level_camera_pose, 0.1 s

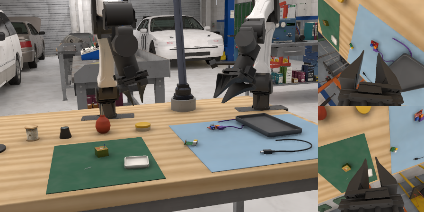R -71 213 981, 24 97 6, 95 -24 18, 24. L 193 245 1131, -44 83 -33, 73 55 40, 37. Camera 341, -1 23 97, 100 3 0
R482553495524597506595476518024 L548561533456583467573555540037

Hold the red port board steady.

L545565530469592476580539545050
